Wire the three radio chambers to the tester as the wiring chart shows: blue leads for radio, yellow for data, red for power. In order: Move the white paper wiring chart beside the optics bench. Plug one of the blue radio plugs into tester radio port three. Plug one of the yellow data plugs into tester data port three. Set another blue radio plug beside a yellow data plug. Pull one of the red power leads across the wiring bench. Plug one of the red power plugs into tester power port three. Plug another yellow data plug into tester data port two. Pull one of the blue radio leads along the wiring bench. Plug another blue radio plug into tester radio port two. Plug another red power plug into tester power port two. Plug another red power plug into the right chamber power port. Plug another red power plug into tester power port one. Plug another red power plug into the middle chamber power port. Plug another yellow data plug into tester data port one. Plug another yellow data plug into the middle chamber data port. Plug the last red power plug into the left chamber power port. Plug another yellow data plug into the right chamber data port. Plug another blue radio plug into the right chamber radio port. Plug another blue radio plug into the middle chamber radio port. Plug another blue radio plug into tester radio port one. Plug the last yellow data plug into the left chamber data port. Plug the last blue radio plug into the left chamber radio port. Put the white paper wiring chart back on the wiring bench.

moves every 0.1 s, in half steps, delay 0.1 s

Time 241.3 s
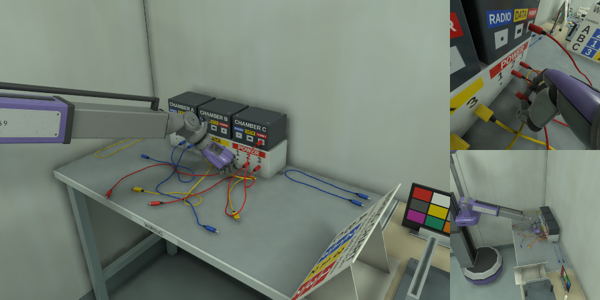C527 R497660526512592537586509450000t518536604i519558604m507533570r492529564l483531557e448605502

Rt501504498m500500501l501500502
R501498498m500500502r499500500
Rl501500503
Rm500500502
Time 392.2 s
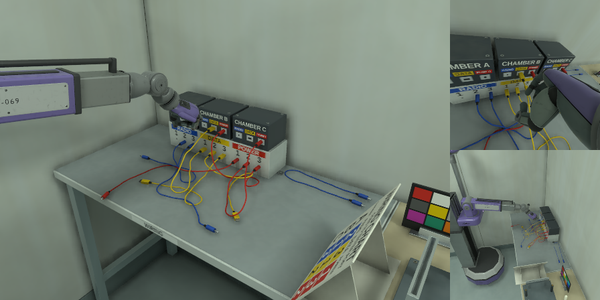C527 R458625535479593531591507540003t517531604i518564605m506536586r491531578l482532570e427573488

R436512467497426498500
R433514467498426499500
R432516469498426499500
R431520466499428497500
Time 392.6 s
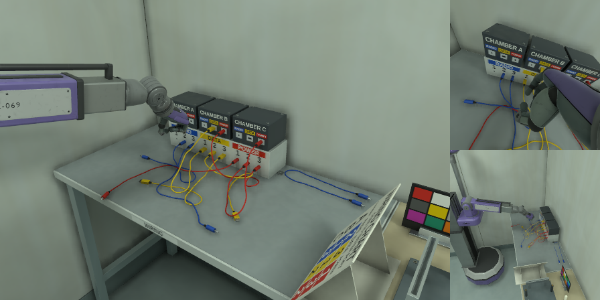C527 R445628528470594516562507578004t517531604i518564605m506536587r492531578l482532570e427575480

R430522468499426497500
R430524468498426499500
R431524471498426499500
R429528470501426498500
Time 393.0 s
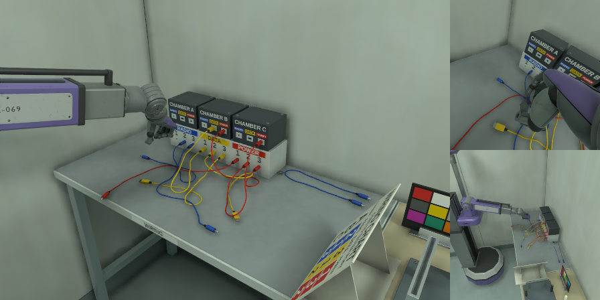C527 R433632523468595502525506597004t517531604i518564605m506536587r492531578l482532570e428578477

R429528470501428498500
R432530469501426498500
R434530470501426498500
R436534470501426498500
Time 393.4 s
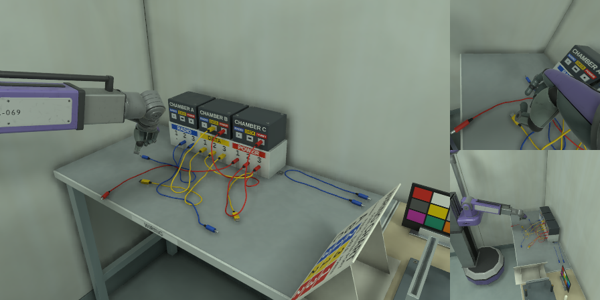C527 R420638517473596489477505597004t517531604i518564605m506536587r492531578l482532570e426583480

R438534471501428498500
R441536470501428498500
R443540471500426500500
R449542473500426500500
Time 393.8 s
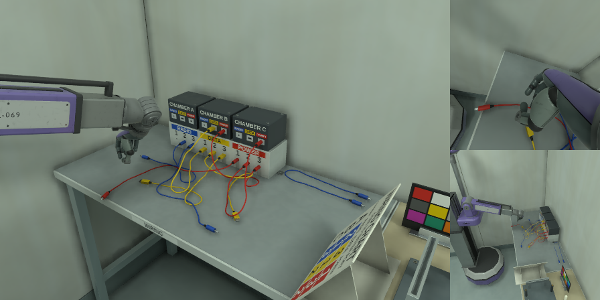C527 R409645511483596480435504576004t517531604i518564605m506536587r492531578l482532570e422589485

R455544474503426499500
R464542475503434499500
R473538479502444501500
R483528485500460500500
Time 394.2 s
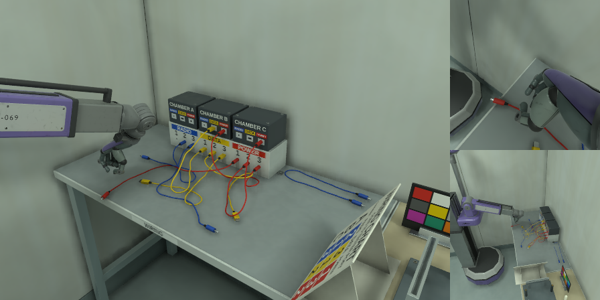C527 R402653507493597476409504540004t517531604i518564605m506536587r492531578l482532570e417596493

R490520489500472500500
R494512494500482500500
R498506496
R499502497500496500500
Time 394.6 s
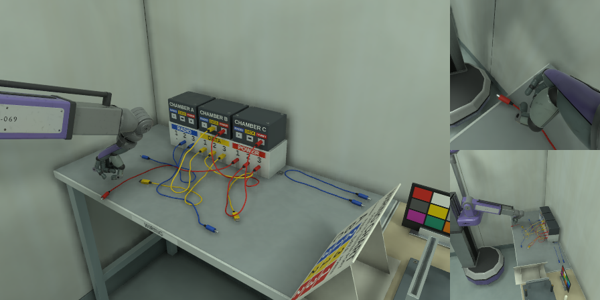C527 R401656506497597476404504527004t517531604i518564605m506536587r492531578l482532570e416598495

hold
hold
hold
R498516473500506500500
R498534451499510502500
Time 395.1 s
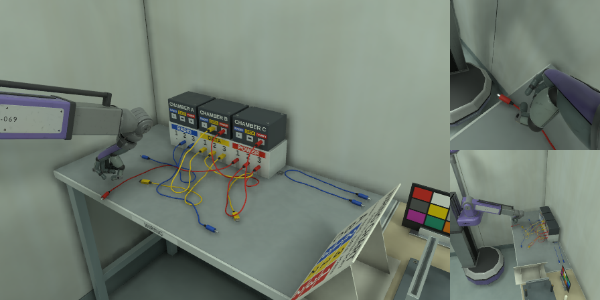C527 R401657506497597476404504527004t517531604i518564605m506536587r492531578l482532570e415599494

R496542450500510500500
R497538470500504500500
R497532486
R499526494t500502500i500498499
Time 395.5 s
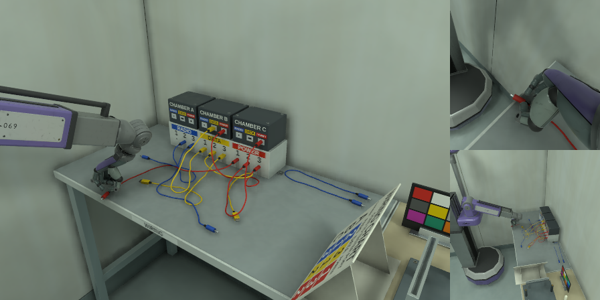C527 R400664498495597476405503531004t517531604i518564605m506536587r492531578l482532570e415606487

R499518497t500505500i500495499
R500510500
Ri500496500
Rt500501500i500500501
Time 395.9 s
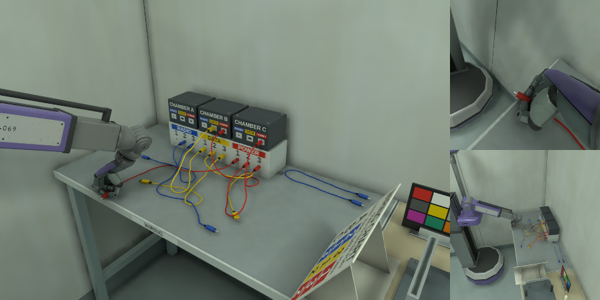C527 R399667498495597476405503531000t518534604i519560604m506536587r492531578l482532570e415608487

Rt500501499i500498499m500500499r500500498
Rt500504498i501495498m500499496r500499496l501500497
R501504498t500506497i501493497m500498496l502499496
Ri501494497m500498496r500499496
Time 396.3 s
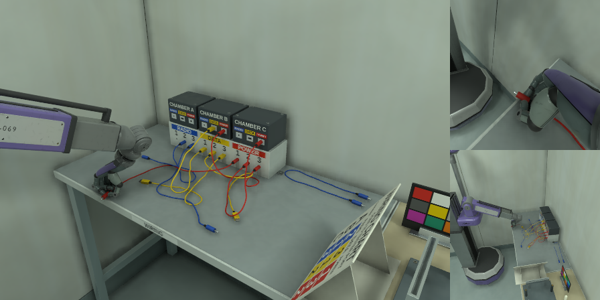C527 R399667498496597476405503531000t518535603i519559603m507535584r492531576l482532568e415608487

Rt500507498i501493497m500498496r500499496l502499496
R501502498m500498496r500499496l501499496
R501496498m500499496r500499496l501499496
R500490500t500506497m500499496r500499496l501500496
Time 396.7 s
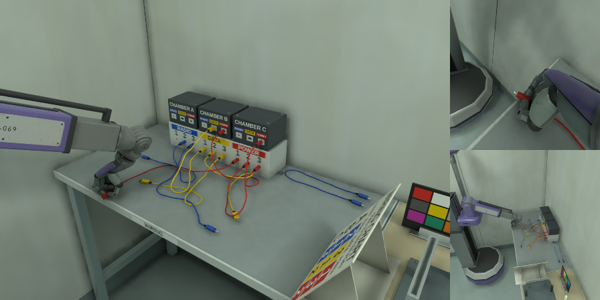C527 R400667498496597476405503531000t518536603i519559603m507533579r492530572l483530563e415607487

R500482500i502492496m500499496r500499496
R500476500t500504497i501494497m500499496r500499496l500500498
R499470497t500502498i500496498m500500496r500499496l500501498
R499466497i500496498r500500497l500501499
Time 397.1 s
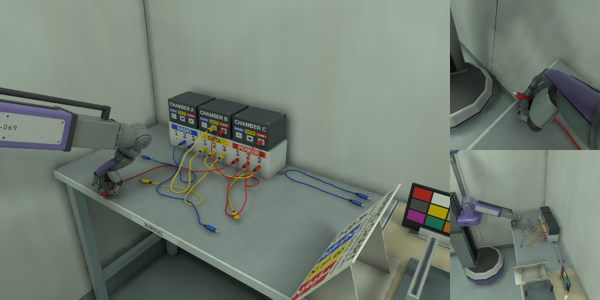C527 R400664498496597476405504531000t517536604i519559604m507532574r492528568l483530559e415604487

R501468498m500501499l500501501
R501474498r500501499
R501486498
hold
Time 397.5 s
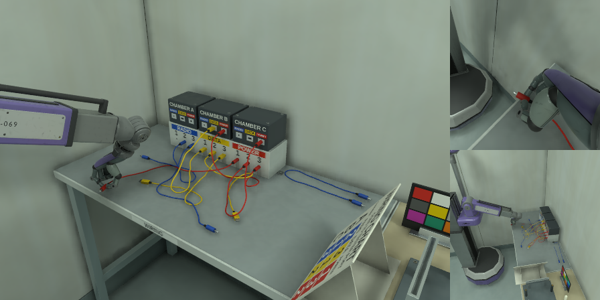C527 R400659498496597476405504531000t518536604i519559604m507533573r492529566l483531559e415600487

hold
hold
hold
R501490498500510500500
R503480502500520500500
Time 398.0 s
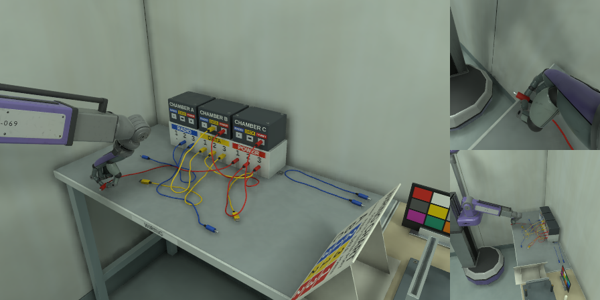C527 R400658498495597476406503533000t518536604i519559604m507533573r492529567l483531559e415600487

R507468504500532500500t500501499m500500501l501500502
R512462507499542502500
R517456511499552502500
R520454517501556503500t500502498
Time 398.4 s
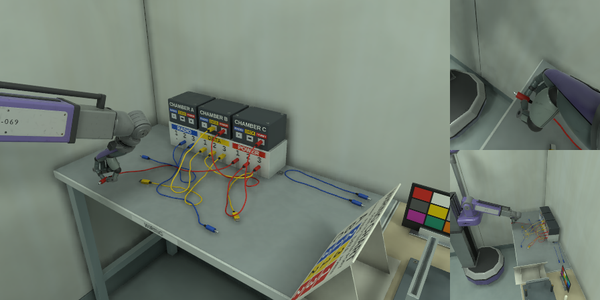C527 R401651500488597477417503556000t518536604i519559604m507533573r492529567l483531559e416594481

R522456521502558501500t500503498i501494497m500500499r499500497l501500500
R526460523502560501500t500504497m500500498l500500499
R529464525499560502500t501505497i502493496
R532468527499560502500t501506497i502492496m500500498r500500497l500500499
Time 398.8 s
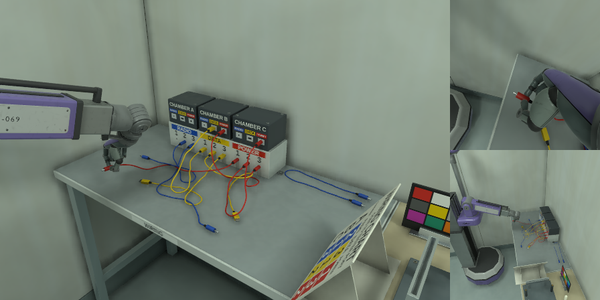C527 R406643504479596483445503584000t518536604i519559604m507533572r492529565l483531558e418587475

R533474530502560501500t501506496i502492495
R533478530502560501500i501492495
R534480533502560501500m500500499l501500500
R535482534502560501500
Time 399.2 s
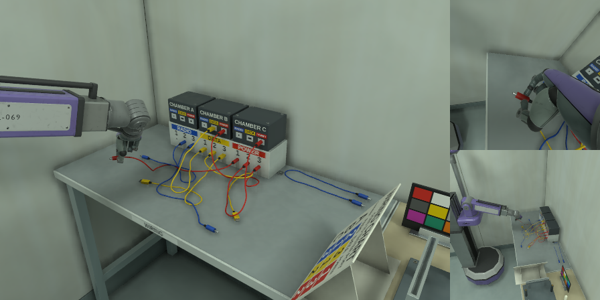C527 R412639511473596493483503598000t518536604i520558604m507533570r492529564l483531557e417584471

R536486537502560501500
R536488537501560498500
R536490537501560498500
R538490538503560499500
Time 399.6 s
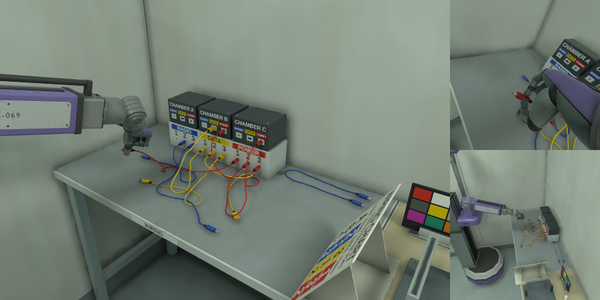C527 R420636520472596506528502596000t518536604i520558604m507533570r492529564l483531557e414582472

R538492538503560499500
R538494541503560499500
R537496542501560498500
R537496542500560500500
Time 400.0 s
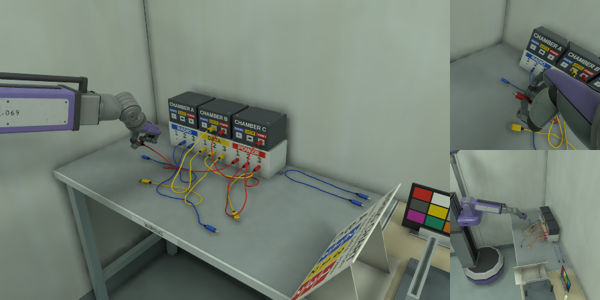C527 R427635527475596516559502581000t518536604i520558604m507533570r492529564l483531557e410581476

R537496542501560498500
R537498542501560498500
R537498542501560498500
R536498544501560498500
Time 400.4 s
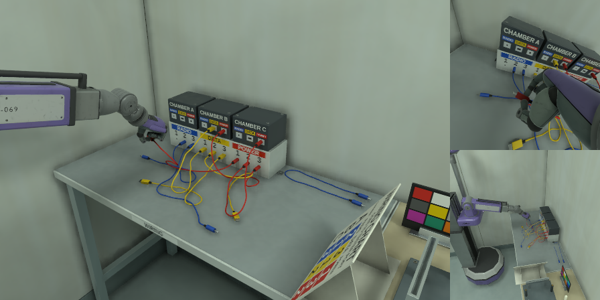C527 R435635536483595525586502551000t518536604i520558604m507533570r492529564l483531557e407581486

R538498545501560498500
R538498545502560497500
R538500545502560497500
R538500545502560497500
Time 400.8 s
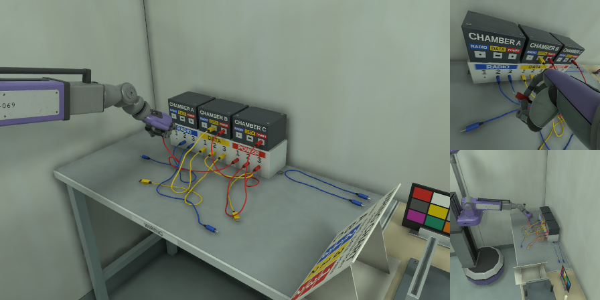C527 R442635544494595531599502514000t518536604i520558604m507533570r492529564l483531557e405582501

R538500545499560497500
R535498546499560497500
R535498546499562497500
R533500545501560498500
